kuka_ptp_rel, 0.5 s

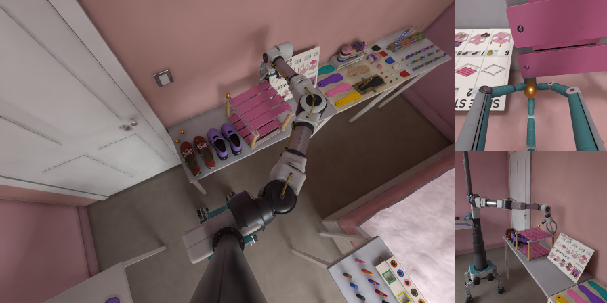R joints 94 57 -103 56 97 -60 -62, 720 -626 247, 37 -1 -93, 47 87 18, 26, tips 0 -19 199, 16 10 199, -18 10 199. Torso joints 429. Base. Camera 33 -36 1168, 32 -15 -93, -44 -90 0

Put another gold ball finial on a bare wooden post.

PTP_REL {A1 0.12, A2 0.05, A3 -0.01, A4 0.20, A5 -0.10, A6 -0.08, A7 0.17}
GRIP(32.3)
SET_thumb({thumb_x 0.0, thumb_y -12.1, thumb_z 2.7})
SET_index({index_x 16.9, index_y 9.2, index_z 5.1})
SET_middle({middle_x -16.7, middle_y 10.3, middle_z 4.8})
